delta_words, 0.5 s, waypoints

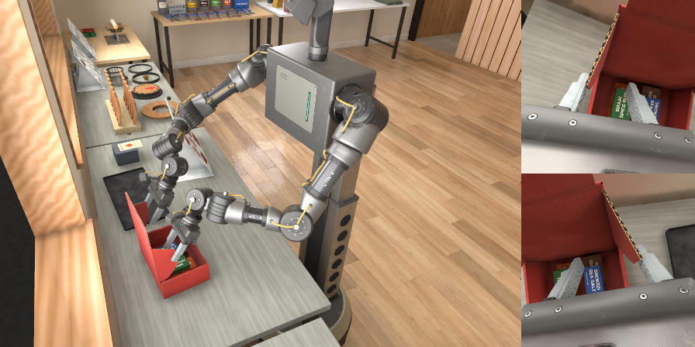R -384 939 1071, -48 82 -31, -54 0 84, 78. L -267 938 890, -48 83 -30, -54 0 84, 56. Base. Camera 1125, 1 57 82, 100 -3 0

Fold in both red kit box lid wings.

R right 4 down 11 away 7 tipaway 6 tipright 9 close 76 L right 8 down 10 away 1 tipaway 6 tipright 9 close 56 B500500500
